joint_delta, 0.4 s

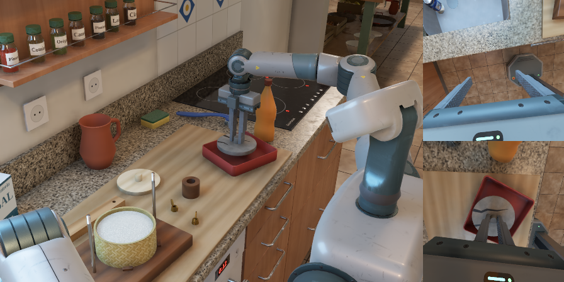R joints 118 65 -121 82 -78 87 -72, 595 -570 994, 0 0 -100, -100 9 0, 21. L joints 23 121 -5 126 125 -89 28, 329 474 1152, 0 0 -100, 0 -100 0, 128. Torso joints 668. Base. Camera -48 758 1779, 43 -77 -48, -87 -50 2

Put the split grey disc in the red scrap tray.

R464504499509490462506479 L501500499500500500500500 B500500500
